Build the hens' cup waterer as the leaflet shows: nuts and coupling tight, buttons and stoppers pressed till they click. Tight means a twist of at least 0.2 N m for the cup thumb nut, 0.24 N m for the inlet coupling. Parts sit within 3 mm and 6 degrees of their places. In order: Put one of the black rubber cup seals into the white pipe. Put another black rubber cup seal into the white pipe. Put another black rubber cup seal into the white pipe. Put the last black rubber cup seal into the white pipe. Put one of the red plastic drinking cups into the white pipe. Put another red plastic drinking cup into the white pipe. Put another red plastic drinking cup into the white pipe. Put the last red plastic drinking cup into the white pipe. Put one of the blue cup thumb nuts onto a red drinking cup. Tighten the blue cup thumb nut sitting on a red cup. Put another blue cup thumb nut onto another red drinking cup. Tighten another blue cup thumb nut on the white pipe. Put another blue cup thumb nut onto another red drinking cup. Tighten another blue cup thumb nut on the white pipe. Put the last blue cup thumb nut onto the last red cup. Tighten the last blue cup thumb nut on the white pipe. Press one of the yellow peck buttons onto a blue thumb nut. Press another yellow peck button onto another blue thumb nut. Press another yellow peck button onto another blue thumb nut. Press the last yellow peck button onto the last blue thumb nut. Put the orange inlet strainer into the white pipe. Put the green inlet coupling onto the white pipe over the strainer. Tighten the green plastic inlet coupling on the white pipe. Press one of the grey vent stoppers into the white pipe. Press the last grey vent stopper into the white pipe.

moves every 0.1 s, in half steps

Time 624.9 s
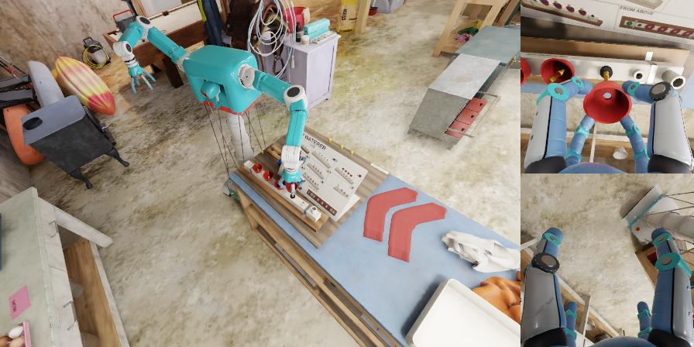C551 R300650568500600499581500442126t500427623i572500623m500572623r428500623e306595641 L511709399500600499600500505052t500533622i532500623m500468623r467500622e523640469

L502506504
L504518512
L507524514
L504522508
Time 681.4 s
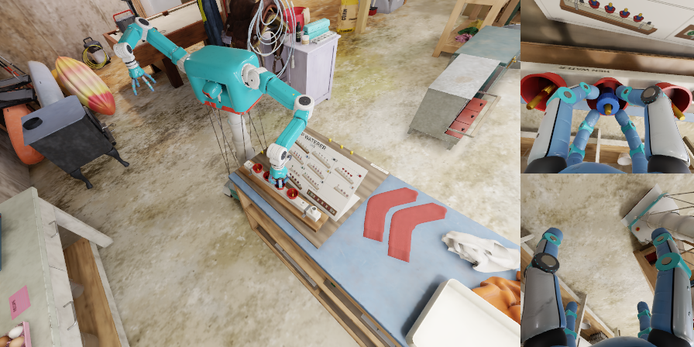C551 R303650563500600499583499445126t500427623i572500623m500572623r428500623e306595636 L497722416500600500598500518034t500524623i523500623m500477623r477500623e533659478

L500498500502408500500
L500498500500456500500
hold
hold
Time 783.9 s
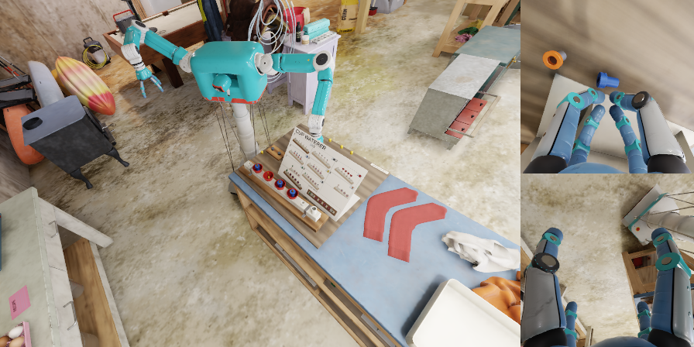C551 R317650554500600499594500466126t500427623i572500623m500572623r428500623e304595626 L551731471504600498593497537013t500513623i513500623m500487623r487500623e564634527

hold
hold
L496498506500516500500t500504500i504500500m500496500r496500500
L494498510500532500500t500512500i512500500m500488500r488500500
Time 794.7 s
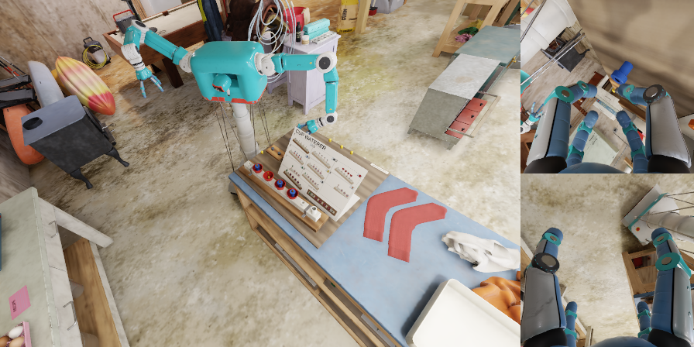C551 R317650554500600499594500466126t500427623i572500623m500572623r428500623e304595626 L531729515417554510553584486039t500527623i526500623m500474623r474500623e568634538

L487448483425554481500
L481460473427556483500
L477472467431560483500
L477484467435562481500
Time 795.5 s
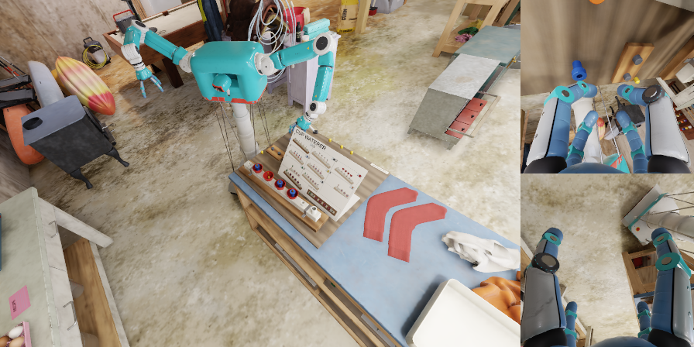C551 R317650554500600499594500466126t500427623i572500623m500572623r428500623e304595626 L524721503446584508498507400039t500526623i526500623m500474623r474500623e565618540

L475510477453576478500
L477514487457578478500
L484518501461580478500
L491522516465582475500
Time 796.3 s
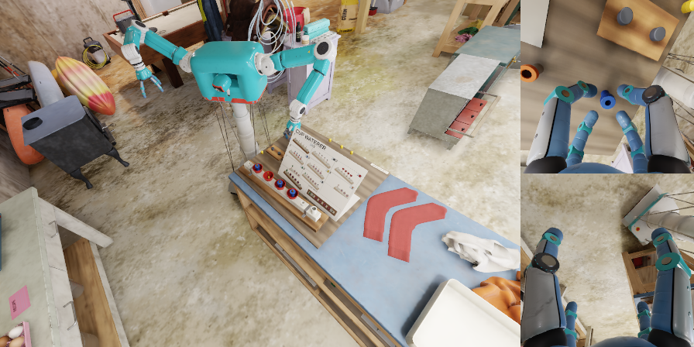C551 R317650554500600499594499466126t500427623i572500623m500572623r428500623e303595626 L520731509484599503403485479039t500526623i526500623m500474623r474500623e566624537

L506518538487582475500
L505514528491564480500
L505508518495544486500
L502502510500520492500
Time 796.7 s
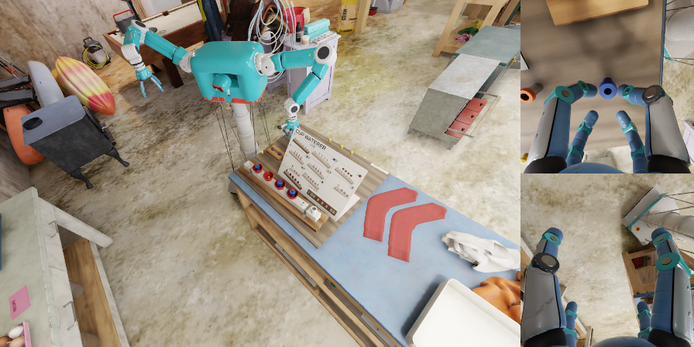C551 R317650554500600499594499466126t500427623i572500623m500572623r428500623e303595626 L521734515499600500404500529039t500526623i526500623m500474623r474500623e567629536

hold
L500498500500500500500
hold
L500504500
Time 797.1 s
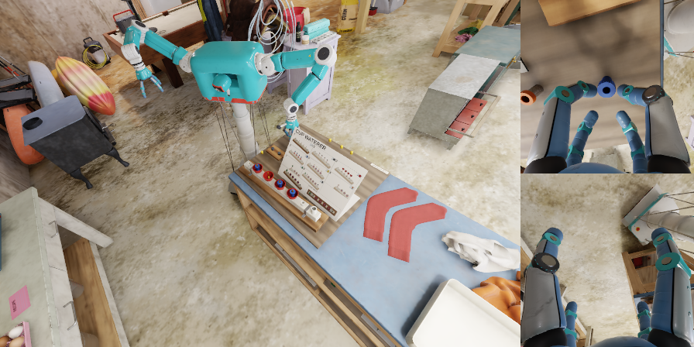C551 R317650554500600499594499466126t500427623i572500623m500572623r428500623e303595626 L521734515501600500405501531039t500526623i526500623m500474623r474500623e567629536

L498516498
L496528496e499530486
L496534496e499532484
L498528496e500530490
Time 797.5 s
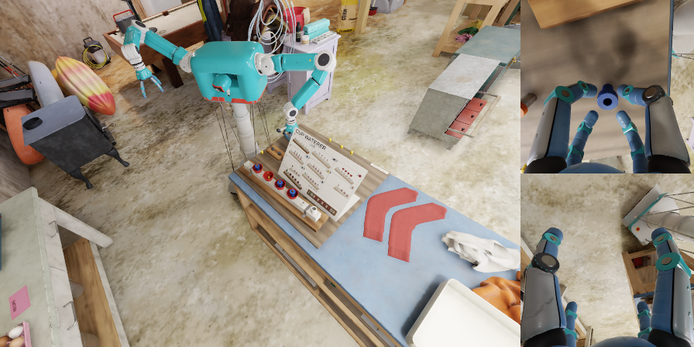C551 R317650554500600499594499466126t500427623i572500623m500572623r428500623e303595626 L520741514500600500405500531039t500526623i526500623m500474623r474500623e567635534

L500514502e500520498
L500502502
hold
hold
Lt500494500i494500500m500506500r505500500
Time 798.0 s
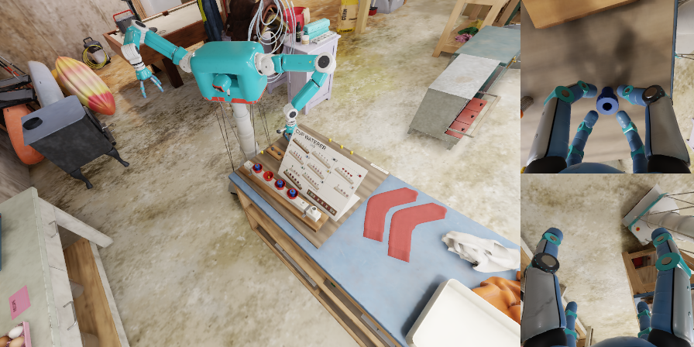C551 R317650554500600499594499466126t500427623i572500623m500572623r428500623e303595626 L520742514501600500405501531038t500526623i526500623m500474623r474500623e567637533

Lt500489500i489500500m500512500r511500500
Lt500491500i491500500m500509500r509500500
Lt500495498i493500497m500506497r506500498
Lt500499500i498500500m500501500r501500500
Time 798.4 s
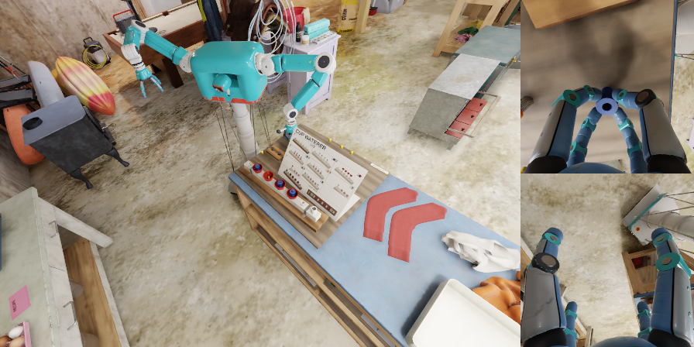C551 R317650554500600499594499466126t500427623i572500623m500572623r428500623e303595626 L520742515501600500405500531023t500518623i518500623m500481623r482500623e567637533

Lt500495498i494500498m500507498r505500498
Lt500493498i491500497m500510497r509500497
Lt500493497m500511496
Li491500496
hold
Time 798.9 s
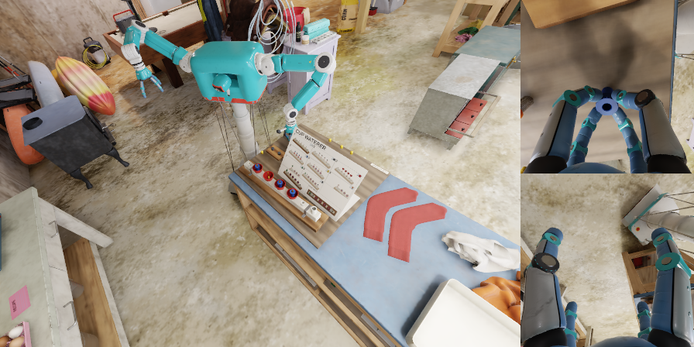C551 R317650554500600499594499466126t500427623i572500623m500572623r428500623e304595626 L520742515501600500405501531021t500517623i517500623m500482624r482500623e567637533

L500490500
L500468500500496500500
L494446490500484500500
L479436469500456500500
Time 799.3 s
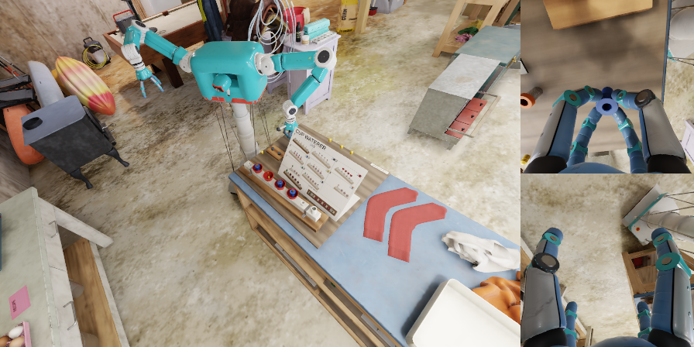C551 R317650554500600499594499466126t500427623i572500623m500572623r428500623e304595626 L519734513501600500402501522021t500517623i517500623m500482624r482500623e567632534

L466436445500428502500
L455440430500410502500
L451446422500402500500
L449446420500398500500
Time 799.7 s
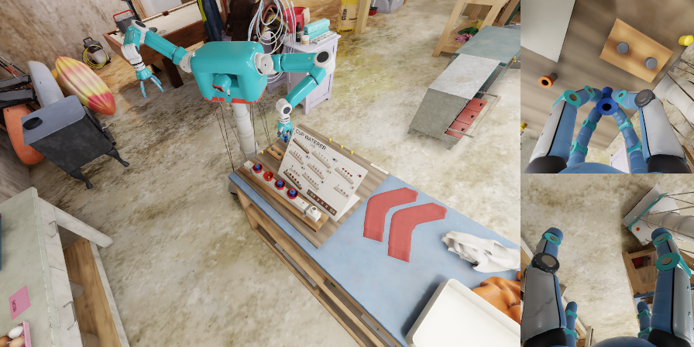C551 R317650554500600499594500466126t500427623i572500623m500572623r428500623e303595626 L509722497501600500411501454021t500517623i517500623m500482624r482500623e565633530

L449446420500398502500
L449448422500398502500
L449448422500396500500e464534439
L449446420500396500500e453530438
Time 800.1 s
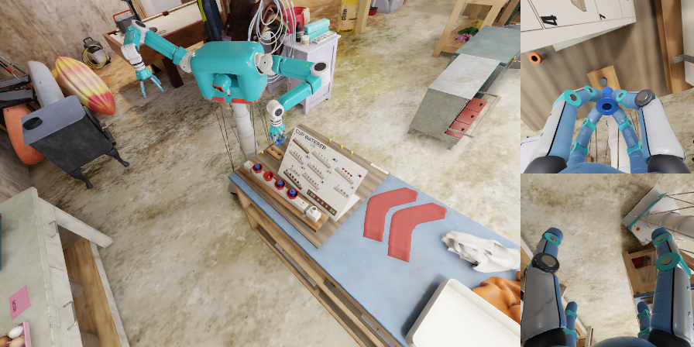C551 R317650554500600499594499466126t500427623i572500623m500572623r428500623e303595626 L498711479500600500469500405021t500517623i517500623m500482624r482500623e558642518

L447446420500398500500e452526440
L449448422500398500500e446518440
L449448420500396500500e438516440
L449448418500396500500
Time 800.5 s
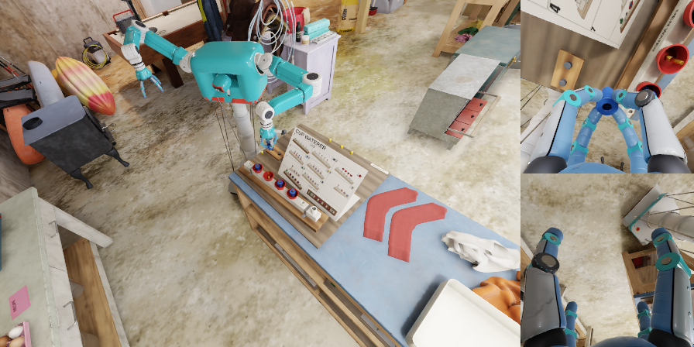C551 R317650554500600499594499466126t500427623i572500623m500572623r428500623e303595626 L486700461500600501546501411021t500517623i517500623m500482624r482500623e546646505

L453456416500398500500
L460472410500398500500
L472490405498396500500
L494522410498396500500
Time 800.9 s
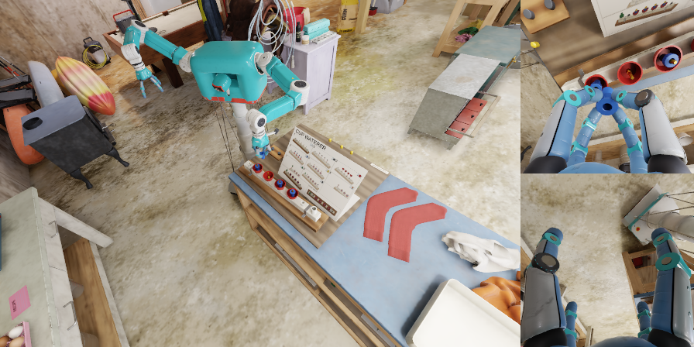C551 R317650554500600499594499466126t500427623i572500623m500572623r428500623e303595626 L478696440500600501595500470021t500517623i517500623m500482624r482500623e529648494

L511544421498404500500
L520548445498424500500
L519536469498448500500
L512518490498474500500
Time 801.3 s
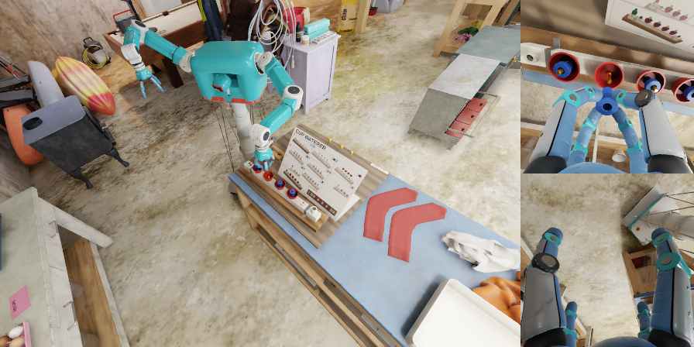C551 R317650554500600499594499466126t500427623i572500623m500572623r428500623e303595626 L481706430500600500598500520021t500517623i517500623m500482624r482500623e521652491

hold
hold
L506512504500502504500
L510524508500500506500t500490495i486500493m500516492r513500494
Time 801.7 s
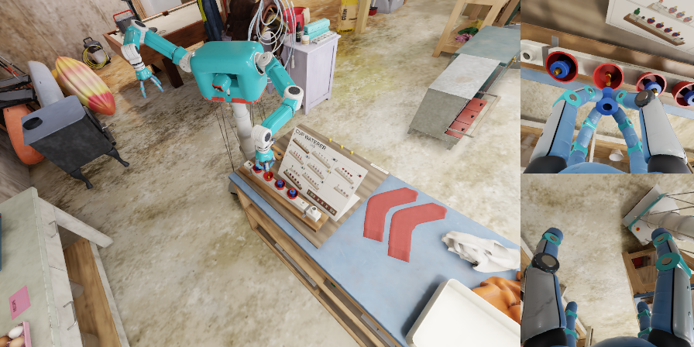C551 R317650554500600499594499466126t500427623i572500623m500572623r428500623e303595626 L482707430499600500598501520021t500517623i517500623m500482624r482500623e521653491

L508526508t500485492i479500488m500523487r520500489
L504522504498500502500t500484491i478500487m500524486r522500488
L500526502
L500526500r521500488
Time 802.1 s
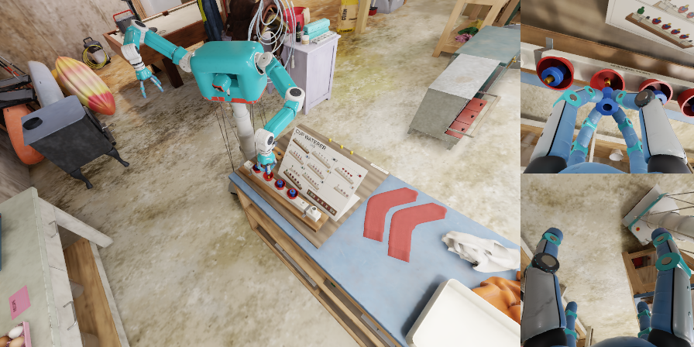C551 R317650554500600499594499466126t500427623i572500623m500572623r428500623e303595626 L483714431497600499598503521020t500516623i516500623m500483623r483500623e523656492

L500530500
L500530500
L500528502
L500524502500508500500
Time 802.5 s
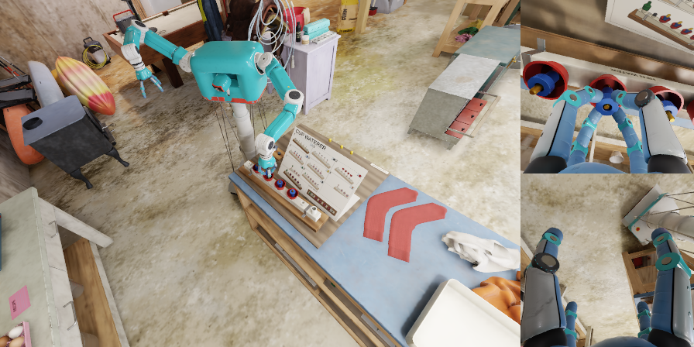C551 R317650554500600499594499466126t500427623i572500623m500572623r428500623e303595626 L483721431497600500598503520020t500516623i516500623m500483623r483500623e522659493

L500514500500546500500
L500504500500586500500
L502500500498604500500
L500500500498610500500
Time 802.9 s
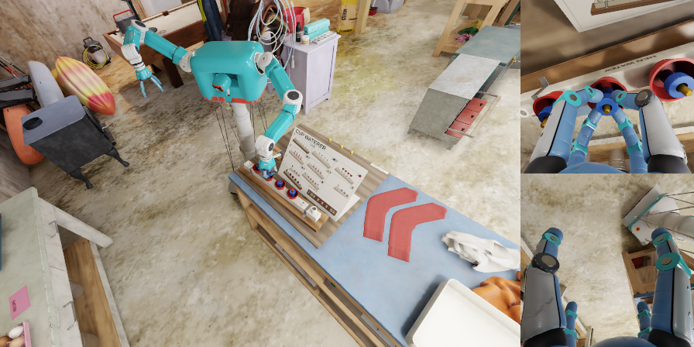C551 R317650554500600499594499466126t500427623i572500623m500572623r428500623e303595626 L483722431497600502591503458020t500516623i516500623m500483623r483500622e521659492

L500500500498610498500
L500500500500610498500
L500500500500610500500
L500500502500608500500
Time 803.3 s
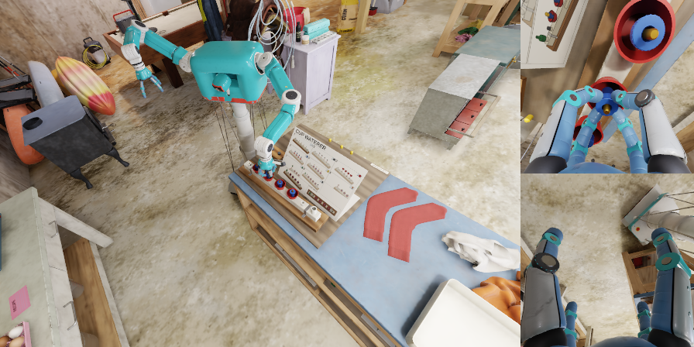C551 R317650554500600499594499466126t500427623i572500623m500572623r428500623e303595626 L483722431499600503530503405020t500516623i516500623m500483623r483500622e519658491

L502500502498608500500
L502500502498610500500
L502500502500610498500
L502500502500608498500
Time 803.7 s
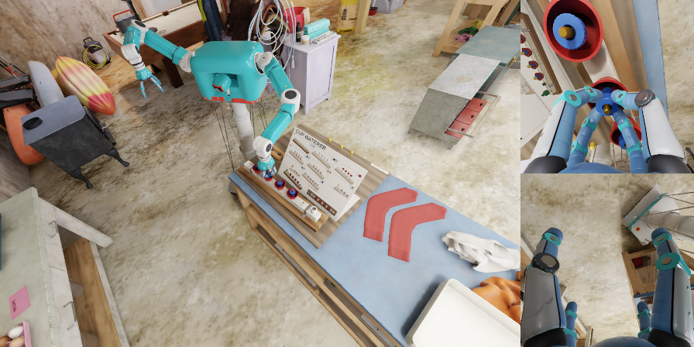C551 R317650554500600499594499466126t500427623i572500623m500572623r428500623e303595626 L483722431502600503460503409020t500516623i516500623m500483623r483500622e518657491

L502500502500608500500
L502500502498608500500
L502500502498608500500
L504500502500610498500
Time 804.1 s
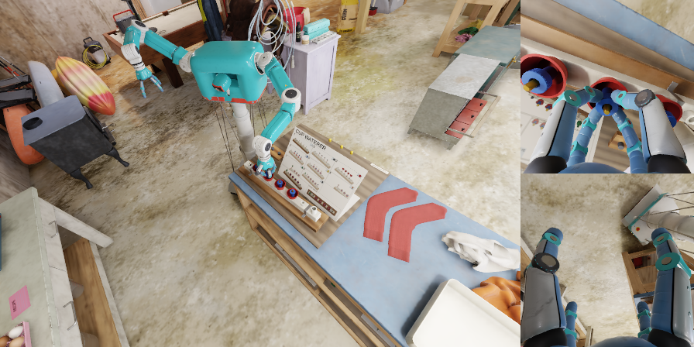C551 R317650554500600499594499466126t500427623i572500623m500572623r428500623e303595626 L483722431503600500406503467020t500516623i516500623m500483623r483500622e519656491

L504500502500610498500
L504500502500608500500
L504500502498608500500
L504500500498608498500
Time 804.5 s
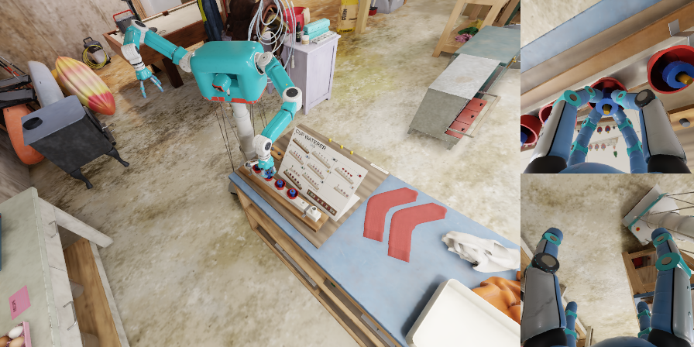C551 R317650554500600499594499466126t500427623i572500623m500572623r428500623e303595626 L483722431502600498417503556020t500516623i516500623m500483623r483500622e521655491

L504500500500608498500
L504500500500608500500
L504500500498608500500
L504500500498608500500
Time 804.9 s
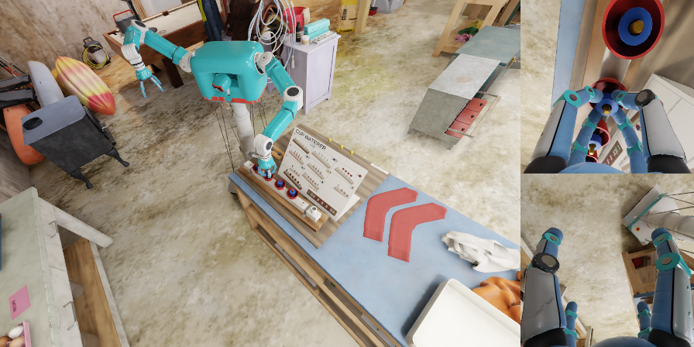C551 R317650554500600499594499466126t500427623i572500623m500572623r428500623e303595626 L483722431500600497484503599020t500516623i516500623m500483623r483500622e522654492

L504500500500610498500
L504500500500602498500
L502500500500564500500
hold
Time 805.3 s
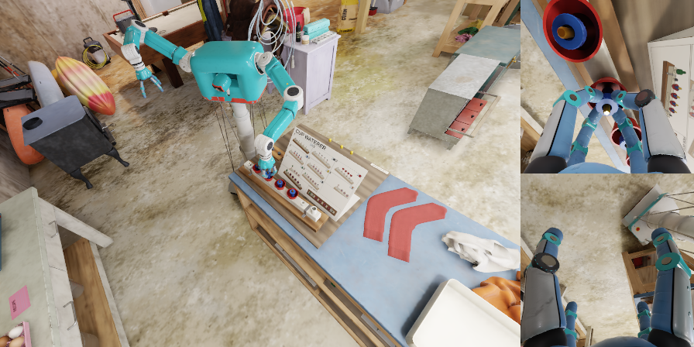C551 R317650554500600499594499466126t500427623i572500623m500572623r428500623e303595626 L483722431498600498542503591020t500516623i516500623m500483623r483500622e522654492

hold
hold
L502500500500496500500t500492496i489500495m500513494r511500495
L502500500500490500500t500499500i499500500m500501500r501500500
L502500500500476500500t500502500i501500500m500499500r499500500
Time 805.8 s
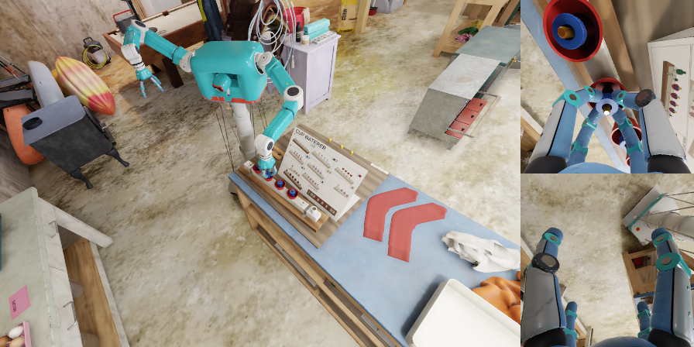C551 R317650554500600499594499466126t500427623i572500623m500572623r428500623e303595626 L483722431498600498540503592021t500517623i517500623m500483623r483500623e522654492

L502500500500456500500t500503500i502500500m500497500r497500500
L502500500500424500500t500504500i503500500m500496500r496500500
L500500500500396500500t500505500i504500500m500495500r495500500
L500498500500384500500i504500499
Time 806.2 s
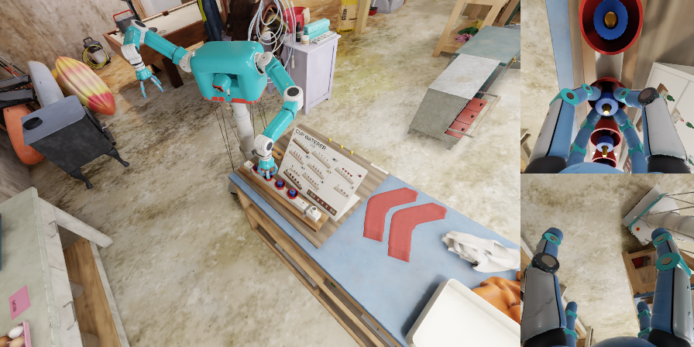C551 R317650554500600499594499466126t500427623i572500623m500572623r428500623e303595626 L483723431500600497498503600027t500520623i520500623m500480623r480500623e522654492

L500496500500382500500
L500496502500380502500i502500500
L500496502500380502500
L500496502500382500500
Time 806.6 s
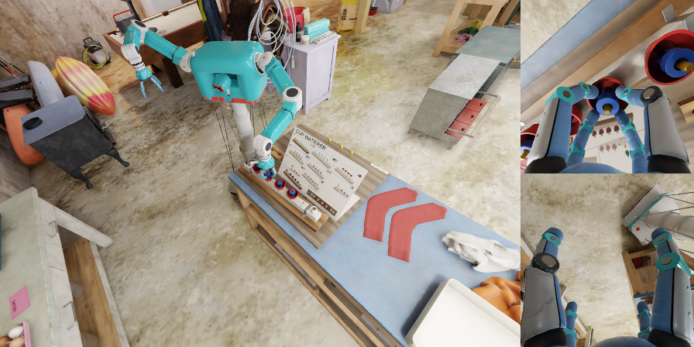C551 R317650554500600499594499466126t500427623i572500623m500572623r428500623e303595626 L483723431502600498414503552034t500523623i524500623m500476624r477500623e521654491

L500496500500382500500
L500498500500382502500
L500498502500382502500e496514500
L500498502502382500500
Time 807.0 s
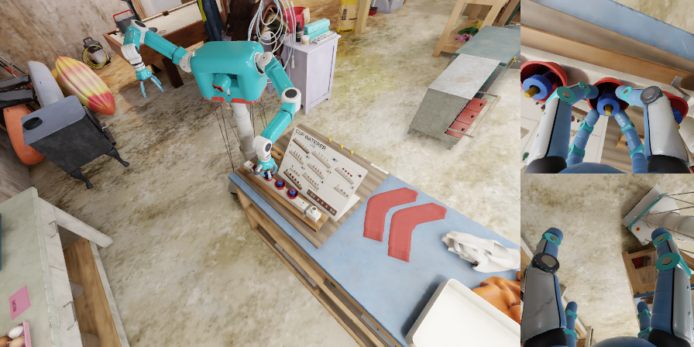C551 R317650554500600499594499466126t500427623i572500623m500572623r428500623e303595626 L483723431503600500406503465034t500523623i524500623m500476624r477500623e519656491

L500496502502382500500
L500494500500382500500
L502498502500382500500
L502498502500382500500
